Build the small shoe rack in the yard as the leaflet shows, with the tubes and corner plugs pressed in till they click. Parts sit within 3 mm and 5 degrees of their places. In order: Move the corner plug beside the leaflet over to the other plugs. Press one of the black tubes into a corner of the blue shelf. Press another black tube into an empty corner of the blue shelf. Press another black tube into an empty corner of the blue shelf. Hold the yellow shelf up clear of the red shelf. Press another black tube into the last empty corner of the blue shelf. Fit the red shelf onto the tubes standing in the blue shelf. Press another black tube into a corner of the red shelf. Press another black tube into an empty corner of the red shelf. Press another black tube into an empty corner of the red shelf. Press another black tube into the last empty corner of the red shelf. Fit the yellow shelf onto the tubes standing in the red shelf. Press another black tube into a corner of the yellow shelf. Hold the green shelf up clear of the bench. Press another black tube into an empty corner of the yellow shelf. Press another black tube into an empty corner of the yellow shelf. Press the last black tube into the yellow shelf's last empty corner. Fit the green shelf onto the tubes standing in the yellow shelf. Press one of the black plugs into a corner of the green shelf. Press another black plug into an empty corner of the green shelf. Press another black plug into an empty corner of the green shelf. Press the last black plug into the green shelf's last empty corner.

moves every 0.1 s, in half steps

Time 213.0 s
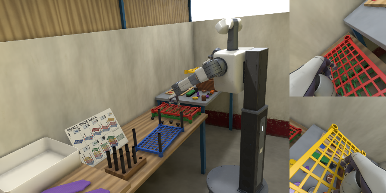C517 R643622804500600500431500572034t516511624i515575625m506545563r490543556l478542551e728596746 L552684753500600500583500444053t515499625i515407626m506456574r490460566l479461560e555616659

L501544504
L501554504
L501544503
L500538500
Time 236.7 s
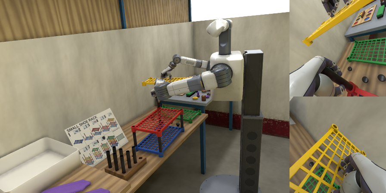C517 R536622745500600499405500530034t516511624i515575625m506545563r490543556l478542551e639597736 L514648691496599516525517405022t515471624i523434625m506436625r490457556l478458551e521596577

L503554494493500498500t500501500r500500503e510516507
L500556492r500500503l500501501
Lr500500502l500500502
Lr500500502
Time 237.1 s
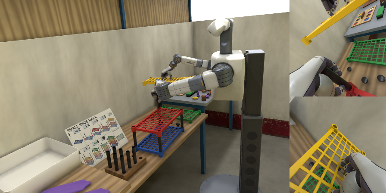C517 R537622745500600500405500530034t515511624i515575625m506545563r490543556l478542551e639596736 L514648691497599516525517405024t515472624i523434625m506434625r490457559l478460552e522595578

Lr500501501
Lr500501501l501500502
L499548496t500497500i500504500m500505500r500502506l501502506
L499534496496500501500
